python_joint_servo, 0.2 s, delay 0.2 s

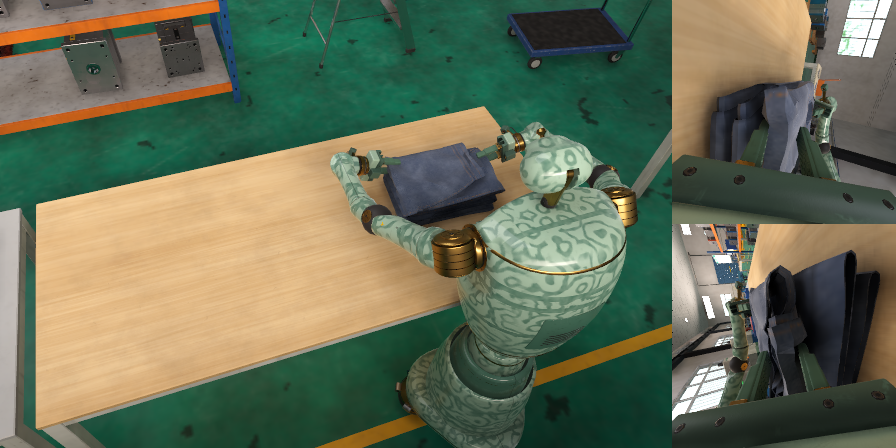R joints 58 41 -52 68 -72 80 -28, 572 -167 85, 6 94 -32, 11 -33 -94, 35. L joints 66 19 -33 35 142 -104 23, 630 142 83, 1 -95 -32, -10 -32 94, 35. Torso joints 285. Base. Camera -544 789 1437, 58 -21 -79, -32 -95 2
right.servo_j([1.016, 0.711, -0.914, 1.184, -1.256, 1.399, -0.485])
right.gripper.move(0.035)
left.servo_j([1.147, 0.339, -0.582, 0.618, 2.482, -1.816, 0.398])
left.gripper.move(0.035)
torso.move(0.285)
base.move(0.000, 0.000, 0.000)

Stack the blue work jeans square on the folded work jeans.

right.servo_j([1.019, 0.719, -0.913, 1.200, -1.256, 1.396, -0.466])
left.servo_j([1.135, 0.352, -0.584, 0.658, 2.471, -1.797, 0.413])
